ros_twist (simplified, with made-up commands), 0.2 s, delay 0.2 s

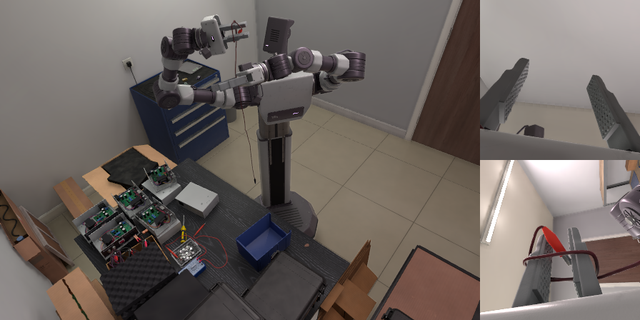R 381 -198 1739, 38 91 17, 5 17 -99, 21. L 466 -325 1607, 28 -96 0, 85 25 47, 75. Camera 1339 -362 2102, -73 7 -68, 18 98 -9

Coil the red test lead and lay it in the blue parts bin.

right_twist: {linear: {x: -0.063, y: 0.020, z: -0.111}, angular: {x: -0.33, y: 0.16, z: 0.16}}
right_gripper: {position: 0.021}
left_twist: {linear: {x: 0.006, y: -0.054, z: 0.082}, angular: {x: 0.12, y: -1.05, z: -0.28}}
left_gripper: {position: 0.075}
